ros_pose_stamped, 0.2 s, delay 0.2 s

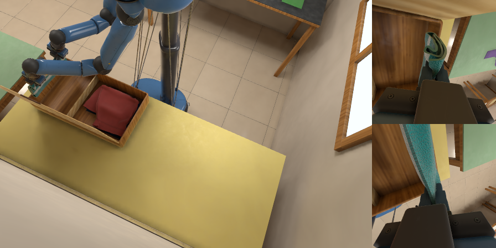R 544 55 225, 36 -22 -91, 76 -49 42, 11. L 651 224 226, 36 -22 -91, 77 -49 42, 12. Base. Camera 35 1032 1403, -14 -37 -92, -98 15 9
right_pose: {position: {x: 0.5441, y: 0.0552, z: 0.2253}, orientation: {x: 0.856, y: 0.469, z: 0.106, w: 0.189}}
right_gripper: {position: 0.0114}
left_pose: {position: {x: 0.6507, y: 0.2236, z: 0.2258}, orientation: {x: 0.855, y: 0.471, z: 0.105, w: 0.188}}
left_gripper: {position: 0.0122}
base: {forward: 0.0000, left: 0.0000, turn_left: 0.000}

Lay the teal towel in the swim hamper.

right_pose: {position: {x: 0.5449, y: 0.0544, z: 0.2199}, orientation: {x: 0.857, y: 0.468, z: 0.106, w: 0.189}}
right_gripper: {position: 0.0076}
left_pose: {position: {x: 0.6522, y: 0.2230, z: 0.2203}, orientation: {x: 0.856, y: 0.469, z: 0.106, w: 0.188}}
left_gripper: {position: 0.0073}
